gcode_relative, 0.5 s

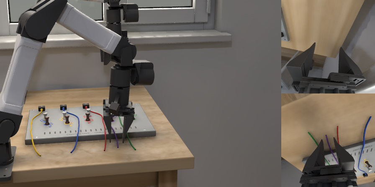R 373 -256 804, -9 -1 -100, -99 9 9, 33. L 397 294 911, 1 -5 -100, -3 100 -6, 75. Camera 224 -1475 1290, 17 95 -28, 98 -18 0

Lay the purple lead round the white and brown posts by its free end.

T1 G91 G1 X3.0 Y-5.5 Z76.4 A0.1 B-0.1 C0.1 S75.0
